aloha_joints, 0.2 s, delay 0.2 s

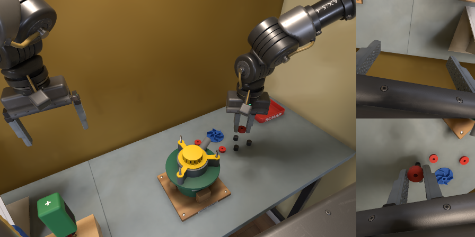R joints 133 15 -128 116 -50 27 -142, 465 -138 953, 0 1 -100, 51 86 1, 25. L joints 143 29 -136 89 -77 44 136, 532 342 1087, 0 0 -100, 0 100 0, 110. Torso joints 625. Camera 70 231 1432, 71 -29 -65, -41 -91 -4
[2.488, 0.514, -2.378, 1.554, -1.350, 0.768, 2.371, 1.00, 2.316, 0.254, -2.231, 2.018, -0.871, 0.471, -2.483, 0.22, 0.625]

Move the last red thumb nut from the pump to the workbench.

[2.487, 0.514, -2.377, 1.554, -1.350, 0.767, 2.372, 1.00, 2.065, 0.253, -2.222, 2.017, -0.911, 0.227, -2.416, 0.00, 0.625]
